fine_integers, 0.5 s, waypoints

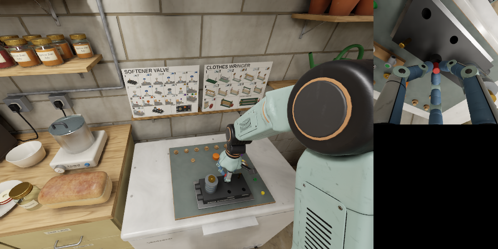R 400 -36 107, 0 0 -100, -18 98 0, 12, tips 0 -14 146, 13 7 147, -12 7 147. Base. Camera 56 197 704, 77 -12 -63, -15 -99 0
40045,-3620,10657,-2789,31270,40,1215,0,-1379,14635,1307,744,14665,-1158,674,14712,0,0,0

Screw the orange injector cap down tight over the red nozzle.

45538,-4165,11980,-4436,31071,40,5019,0,-3259,14629,2858,1668,14650,-2907,1696,14695,-8,-1,0
